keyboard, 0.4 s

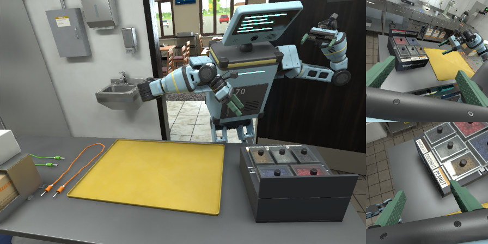R 215 377 846, 61 76 -23, -32 -3 -95, 80. L 635 172 1099, -63 30 -72, -78 -19 60, 110. Base. Camera 653, -3 44 90, 100 7 0

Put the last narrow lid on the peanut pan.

R> a4 r4 w11
